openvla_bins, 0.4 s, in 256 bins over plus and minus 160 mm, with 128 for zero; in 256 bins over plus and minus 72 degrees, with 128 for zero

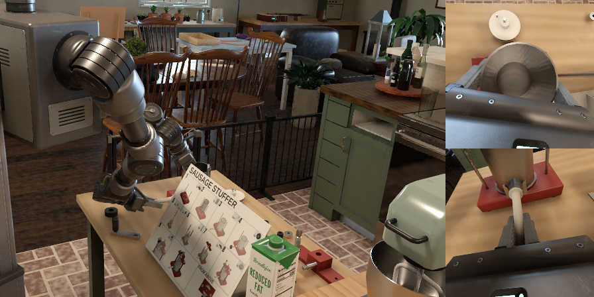R -230 195 1693, 74 28 61, 52 34 -79, 14. L -86 97 1741, 50 75 43, 24 37 -90, 104. Base. Camera 852, 7 -93 -36

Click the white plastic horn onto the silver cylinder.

131 127 129 128 128 128 21 127 130 128 128 128 128 217 128 128 128
